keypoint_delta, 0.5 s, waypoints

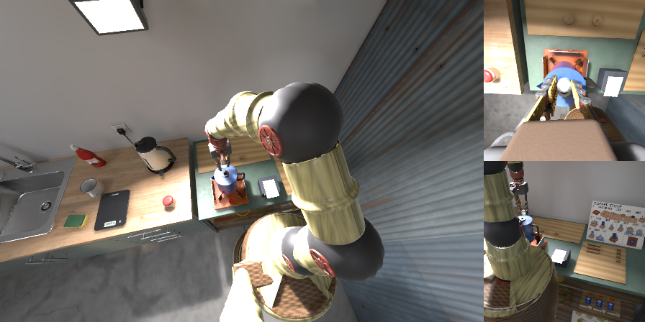R -93 737 403, 0 100 0, 96 0 30, 30. Base. Camera 1899, 0 87 50, 100 0 0

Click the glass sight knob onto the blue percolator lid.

R508508468528499509473499492 B500501500
